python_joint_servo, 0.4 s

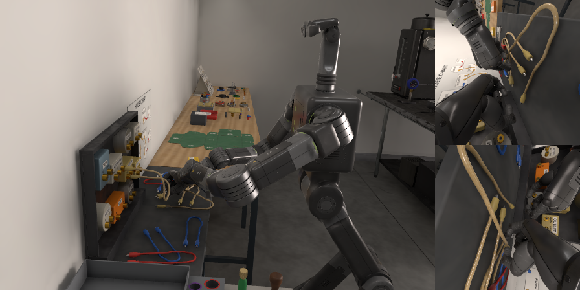R joints 20 31 -44 106 -1 -53 -14, 509 -164 845, 58 -42 -69, 59 81 0, 0, tips 17 36 106, 24 52 108, 6 43 67, -10 40 59, -21 40 54. L joints 63 25 -89 89 34 -28 -22, 544 -30 878, 71 -3 -70, 5 100 0, 10, tips 18 -29 106, 18 -65 108, 6 -44 74, -10 -40 66, -21 -39 60. Torso joints 352. Base. Camera 326 1339 1513, 2 -96 -29, -100 -3 4
right.servo_j([0.355, 0.544, -0.765, 1.850, -0.018, -0.931, -0.244])
right.gripper.move(0.000)
right.move_thumb(0.017, 0.036, 0.106)
right.move_index(0.024, 0.052, 0.108)
right.move_middle(0.006, 0.043, 0.067)
right.move_ring(-0.010, 0.040, 0.059)
right.move_little(-0.021, 0.040, 0.054)
left.servo_j([1.097, 0.434, -1.553, 1.548, 0.599, -0.491, -0.386])
left.gripper.move(0.010)
left.move_thumb(0.018, -0.029, 0.106)
left.move_index(0.018, -0.065, 0.108)
left.move_middle(0.006, -0.044, 0.074)
left.move_ring(-0.010, -0.040, 0.066)
left.move_little(-0.021, -0.039, 0.060)
torso.move(0.352)
base.move(0.000, 0.000, 0.000)

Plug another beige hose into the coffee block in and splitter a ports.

right.servo_j([0.438, 0.640, -0.813, 1.795, 0.193, -0.773, -0.372])
right.move_thumb(0.019, 0.046, 0.101)
right.move_index(0.021, 0.042, 0.102)
right.move_middle(0.006, 0.044, 0.064)
right.move_ring(-0.010, 0.041, 0.057)
right.move_little(-0.021, 0.041, 0.052)
left.servo_j([1.078, 0.408, -1.554, 1.507, 0.586, -0.470, -0.390])
left.gripper.move(0.011)
left.move_index(0.017, -0.066, 0.108)
base.move(0.000, 0.000, -0.001)
